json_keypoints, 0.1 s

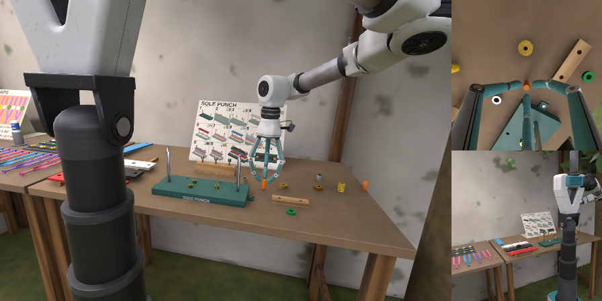R 404 -288 49, 0 0 -100, -100 -3 0, 24, tips 0 -18 200, 16 9 200, -15 9 200. Base. Camera -311 -327 351, 93 23 -29, 25 -97 4
{"arm": {"points": [404.3, -288.1, 168.9, 426.1, -287.5, 48.9, 382.5, -289.0, 48.9], "thumb": [0.0, -18.5, 199.8], "index": [15.8, 9.3, 199.9], "middle": [-15.4, 8.9, 199.6]}, "base": [0.0, 0.0, 0.000]}

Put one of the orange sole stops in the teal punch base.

{"arm": {"points": [404.4, -288.5, 155.6, 426.4, -287.8, 35.7, 383.0, -289.3, 35.6], "thumb": [0.0, -18.6, 199.8], "index": [15.7, 9.3, 200.0], "middle": [-15.6, 8.8, 199.6]}, "base": [0.0, -0.1, 0.000]}
